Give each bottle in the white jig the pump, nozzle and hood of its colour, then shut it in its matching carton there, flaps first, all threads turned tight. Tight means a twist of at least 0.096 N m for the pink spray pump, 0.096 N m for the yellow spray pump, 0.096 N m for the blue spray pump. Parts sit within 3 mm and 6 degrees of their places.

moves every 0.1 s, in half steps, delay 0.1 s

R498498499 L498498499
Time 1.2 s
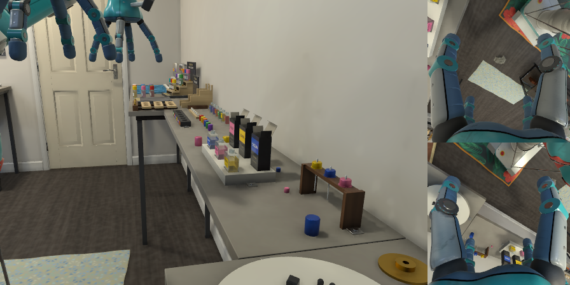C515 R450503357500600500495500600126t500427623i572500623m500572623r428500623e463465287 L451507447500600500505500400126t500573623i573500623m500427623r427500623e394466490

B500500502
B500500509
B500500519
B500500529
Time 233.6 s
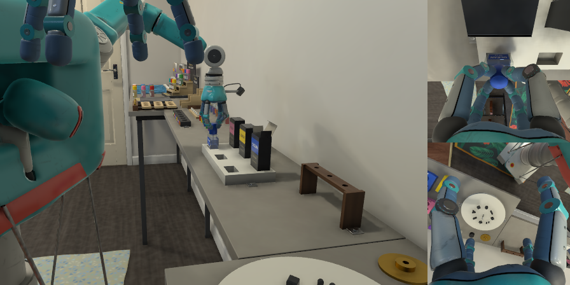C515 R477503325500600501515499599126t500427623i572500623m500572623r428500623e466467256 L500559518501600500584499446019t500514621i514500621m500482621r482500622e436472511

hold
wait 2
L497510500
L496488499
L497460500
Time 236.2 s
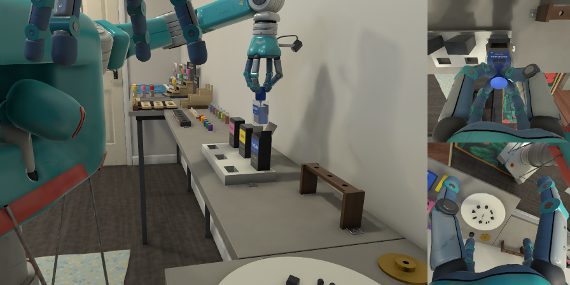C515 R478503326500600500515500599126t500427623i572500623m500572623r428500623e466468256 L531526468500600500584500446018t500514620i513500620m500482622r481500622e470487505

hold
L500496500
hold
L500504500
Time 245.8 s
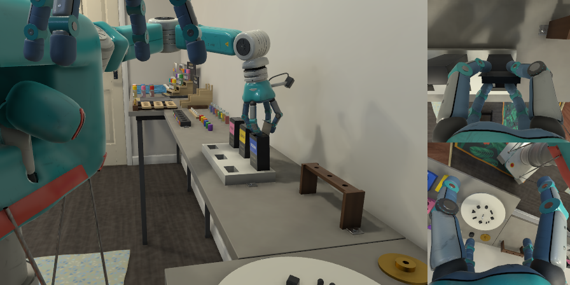C515 R478503326500600501515500599126t500427623i572500623m500572623r428500623e466468256 L531551468520598504583486446034t500524623i523500623m500477623r477500623e464490508

L475498494500500493500
L478498496500500500500t500504501i504500500m500495501r495500501
L484498498497500515500t500504500i505500499m500496500
L491498499494500528500t500503500
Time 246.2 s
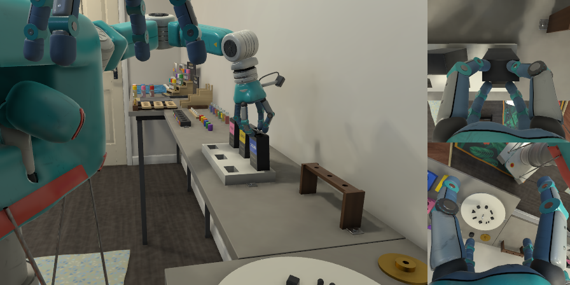C515 R478503326500600501515500599126t500427623i572500623m500572623r428500623e466468256 L526552467521598505583485446038t500526623i526500623m500474623r475500623e460488510

L503496500491500536500i501500500r498500500
L510494500491500536500
L514494501492502531500
L513496502494502525500t500498500i498500500m500501500r502500499
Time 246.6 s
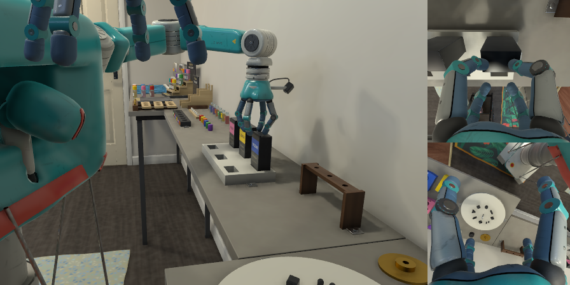C515 R478503326500600501515500599126t500427623i572500623m500572623r428500623e466468256 L527551467497600499584502446042t500528623i528500623m500473623r472500624e467491507

L510498503497500515500t500499500i499500500r503500499
L509500501500500507500m500502500
L504504501500500503500t500499500i499500500r502500500
L502510501t500502500i502500500m500498500r498500500
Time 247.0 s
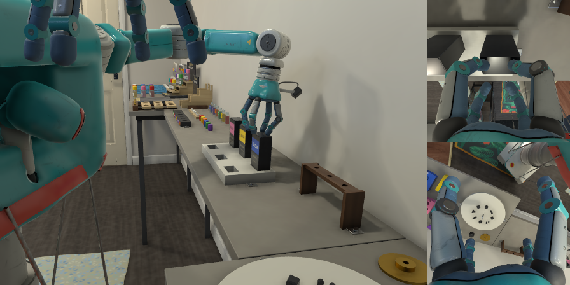C515 R478503326500600501515499599126t500427623i572500623m500572623r428500623e466468256 L529552467486599497584510446039t500526623i527500623m500474623r474500623e473495504

L499516502
L499522502t500504501i503500501
hold
Lt500505502i504500502
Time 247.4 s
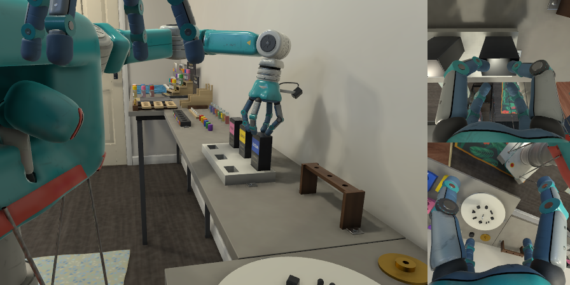C515 R477503325500600501515499599126t500427623i572500623m500572623r428500623e466468256 L530552467488599497584509446040t500525622i526500621m500472623r473500623e474495504

L498520503t500506502
Lt500507503i505500503
hold
Lt500508503i506500503
Lt500509503i507500503
Li507500504
Lt500510503i508500504
Lt500511504
Li509500504
Lt500512504
Li510500504
Lt500513503i511500504
L496520502
L496510502t500514503i512500504
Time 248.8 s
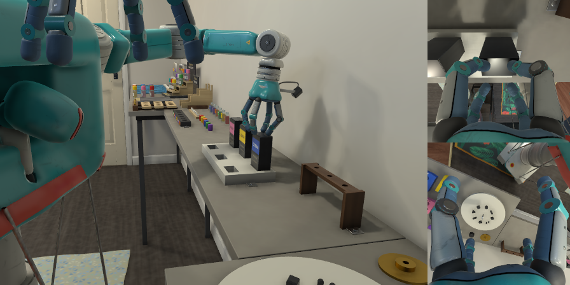C515 R477503325500600501515499599126t500427623i572500623m500572623r428500623e466468256 L530552467489599497584508446041t500526623i526500622m500472623r472500623e473495504

L496496502t500515503i514500504m500499500r498500500
L499480502501500498500t500513502i514500503
L500466503503500490500t500507501
L500458503503500482500t500494499i499500499
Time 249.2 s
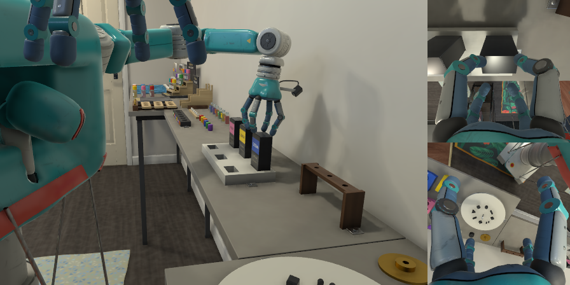C515 R478503326500600500515500599126t500427623i572500623m500572623r428500623e466468256 L530550467488599498584509446055t500539625i536500626m500471623r471500623e473494504

L502462501504492481500t500490498i492500497
L500476500504456488500t500490498
L500490500502416497500i494500498
L500498500500398500500
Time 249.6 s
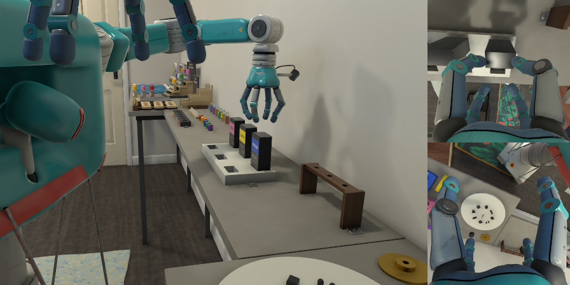C515 R478503326500600501515500599126t500427623i572500623m500572623r428500623e466468256 L530543468500600500590500457048t500532624i532500624m500471623r470500623e469490506

L500498500500394500500
L497498500502394501500
L497498500502392501500
L498498499500392500500
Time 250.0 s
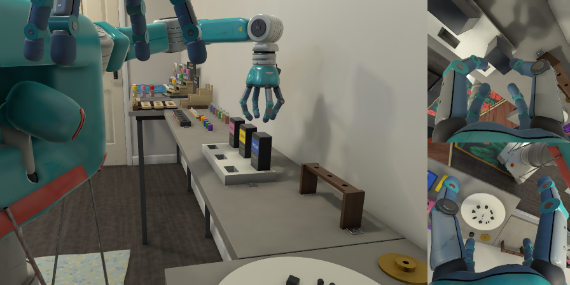C515 R478503326500600501515500599126t500427623i572500623m500572623r428500623e466468256 L531543468500600500595500532046t500530623i530500623m500471623r470500623e469490506

L500498500500400500500
L499498502500438500500
L497498500500476500500
L497498500
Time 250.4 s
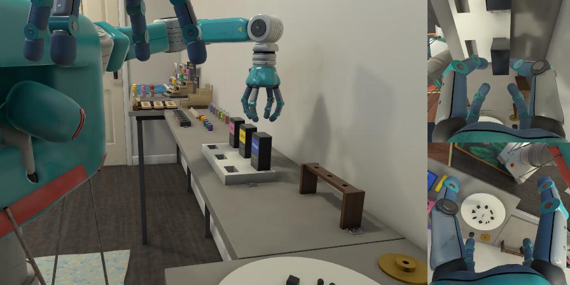C515 R478503326500600501515500599126t500427623i572500623m500572623r428500623e466468256 L531543468500600500555500583046t500530623i530500623m500471623r470500623e469490506

hold
L499494502t500495500i496500500m500504500r504500500
L497476500t500494500i495500500m500505500
L496456499t500505500i504500500m500495500r496500500
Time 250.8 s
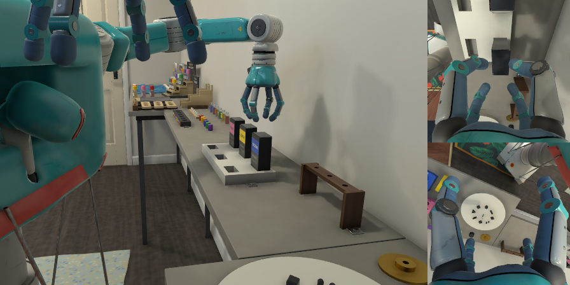C515 R478503326500600501515500599126t500427623i572500623m500572623r428500623e466468256 L531542468500600500553500585042t500527624i528500623m500472623r472500623e469490506

L490440497t500516500i515500500m500485500r485500500
L481432496t500520500i519500500m500480500r481500500
L461436492i515500500
L444446489
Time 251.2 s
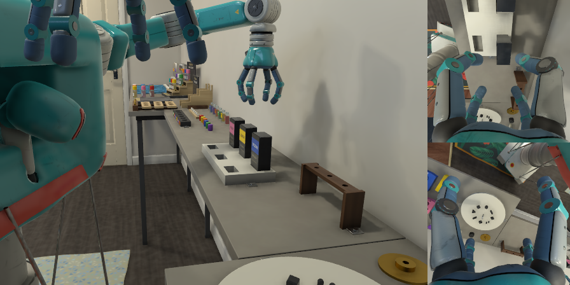C515 R478503326500600501515500599126t500427623i572500623m500572623r428500623e466468256 L528530467501600500553500585071t500543624i541500624m500459623r459500623e468486506

L432452488502502501500
L432456488
L445464490
L461474492
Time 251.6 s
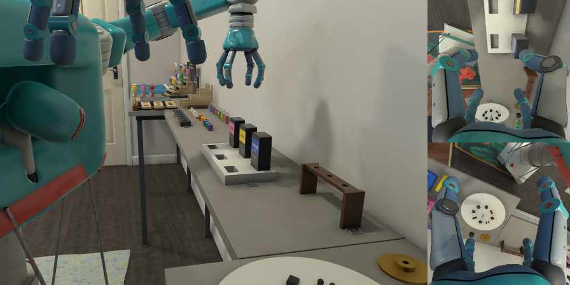C515 R478503326500600501515500599126t500427623i572500623m500572623r428500623e466468256 L515520464500600501554499584080t500546624i546500623m500453623r454500623e460481508

L481486496
hold
hold
hold
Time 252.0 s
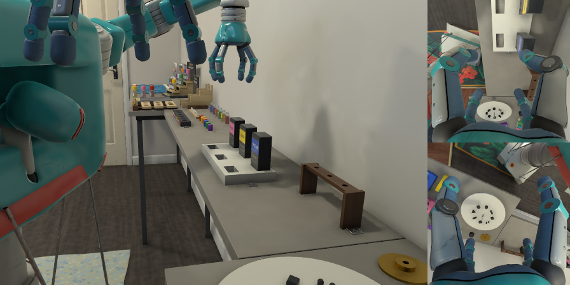C515 R478503326500600501515500599126t500427623i572500623m500572623r428500623e466468256 L511518463500600500554500584080t500547624i547500623m500453623r454500623e457479509

L497498500
hold
hold
hold
hold
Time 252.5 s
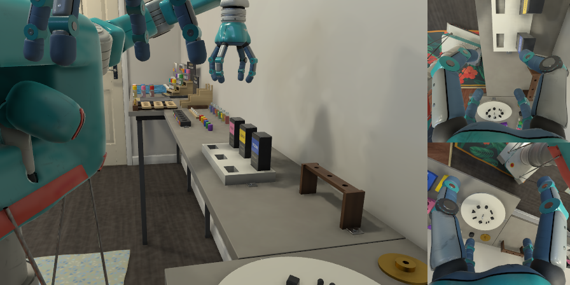C515 R478503326500600501515500599126t500427623i572500623m500572623r428500623e466468256 L511518464500600500554500584080t500547624i547500623m500453623r454500623e457479509

hold
hold
hold
hold
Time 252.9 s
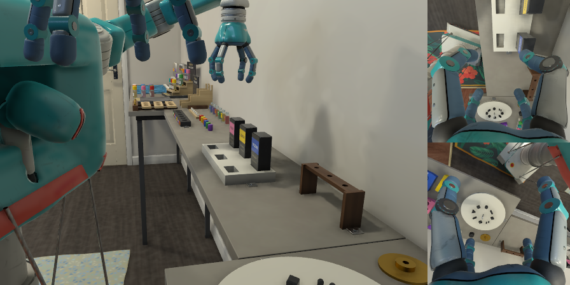C515 R478503326500600501515500599126t500427623i572500623m500572623r428500623e466468256 L511518464500600500554500584080t500547624i547500623m500453623r454500623e457479509

hold
hold
hold
hold
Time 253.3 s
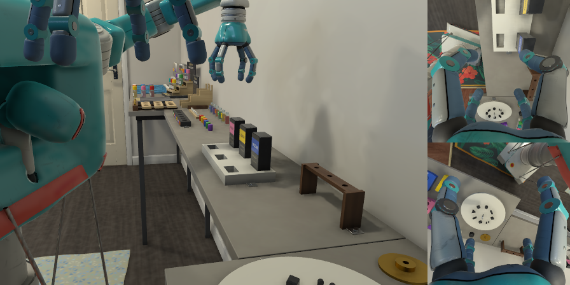C515 R478503326500600501515500599126t500427623i572500623m500572623r428500623e466468256 L511518464500600500554500584080t500547624i547500623m500453623r454500623e457479509

done
